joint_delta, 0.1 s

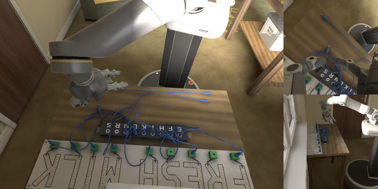R joints -16 63 -59 79 13 86 146, 614 -232 121, -24 -15 -96, -82 56 12, 26, tips 0 -26 158, 30 124 157, 0 24 160, -30 124 158. Torso joints 767. Base. Camera 892 53 645, -54 -19 -82, -35 94 2

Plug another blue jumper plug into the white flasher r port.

R508600477411444587598498t500500500i500500500m500499500r500501499 B500500500
